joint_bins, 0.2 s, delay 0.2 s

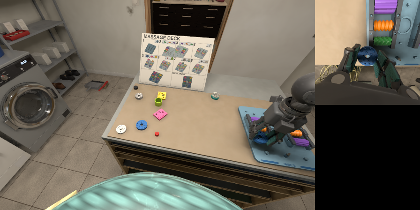R joints 122 67 67 136 -77 -85 -106, 504 -260 96, 2 1 -100, -13 -99 -1, 49. Torso joints 530. Camera 125 26 539, 65 23 -73, 34 -94 0

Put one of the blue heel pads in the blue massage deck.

125 135 123 130 122 130 122 98 128
